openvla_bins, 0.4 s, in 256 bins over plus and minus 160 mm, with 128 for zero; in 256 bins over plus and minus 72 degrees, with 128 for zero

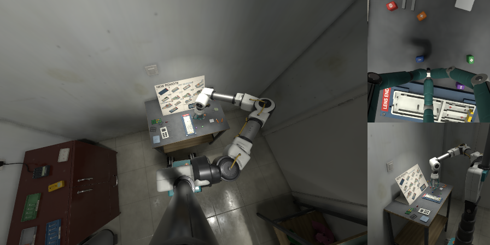R 123 -40 1101, 1 35 94, -7 93 -35, 5, tips 0 -9 200, 7 4 200, -8 4 199. Base. Camera 1073, 0 -36 -93

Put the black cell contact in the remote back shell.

82 170 119 128 132 140 0 128 128 128 128 128 128 128 128 128 128 128 128
